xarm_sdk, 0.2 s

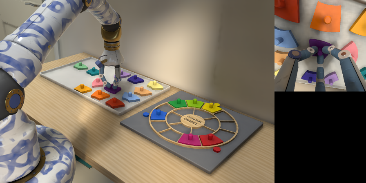R 607 244 32, 0 -1 -100, 26 97 -1, 13, tips 0 -15 147, 12 7 147, -12 7 147. Base. Camera -144 -557 543, 67 60 -44, 67 -74 3
arm.set_servo_cartesian([606.9, 244.3, 31.6, -179.4, 0.4, 165.1])
arm.set_gripper_position(76)
arm.move_thumb(0.0, -14.9, 147.3)
arm.move_index(12.1, 6.9, 146.9)
arm.move_middle(-12.3, 7.3, 147.2)
base.move(0.0, 0.0, 0.0)

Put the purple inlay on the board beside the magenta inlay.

arm.set_servo_cartesian([607.0, 244.5, 34.8, -179.4, 0.5, 165.0])
arm.set_gripper_position(0)
arm.move_thumb(0.0, -7.0, 143.7)
arm.move_index(3.7, 1.5, 142.3)
arm.move_middle(-2.9, 1.8, 142.1)
base.move(0.0, 0.1, 0.0)
